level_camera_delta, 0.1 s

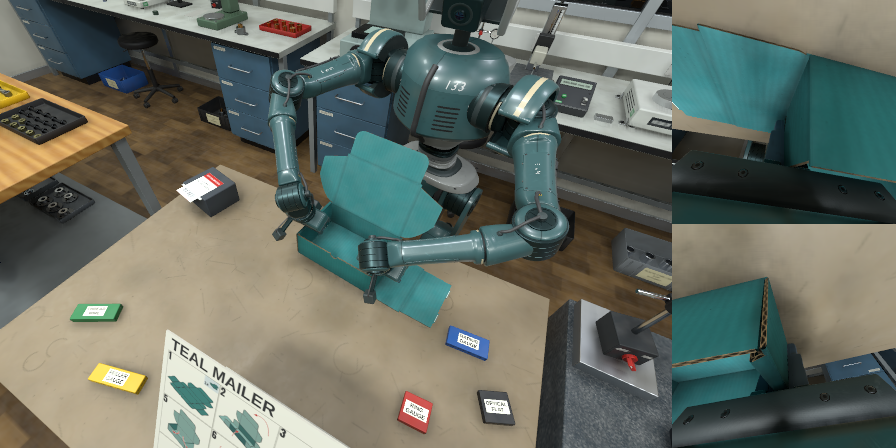R -35 686 614, 25 90 36, -83 1 55, 11. L 157 691 487, 31 83 47, -83 -1 56, 3. Base. Camera 719, 2 74 68, 100 -3 0

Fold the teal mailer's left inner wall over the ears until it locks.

R499499501501500501499 L501501499500499499498 B500500500
